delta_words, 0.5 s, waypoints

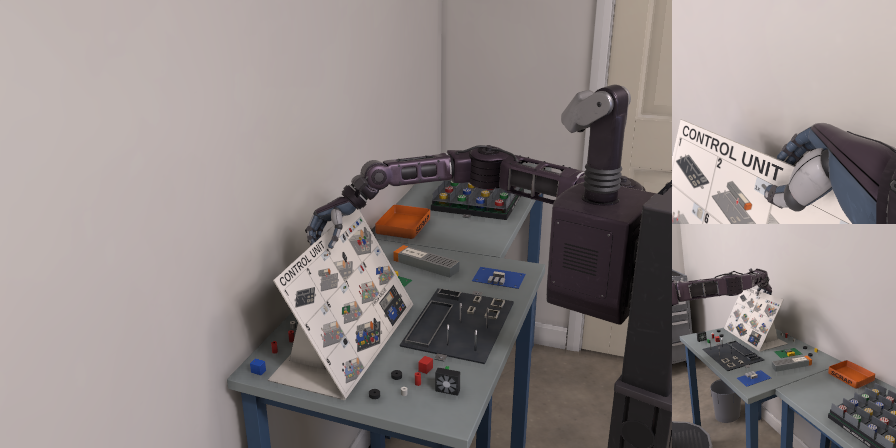R -71 737 1540, -21 79 -58, -94 0 34, 30, tips 13 18 105, 18 61 105, 3 61 105, -10 62 102, -23 63 92. Base. Camera 992, -2 41 91, 100 5 0

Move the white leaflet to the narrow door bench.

R right 0 close 12t500507500i500494500m500493500r500492500l500494500 B500500500
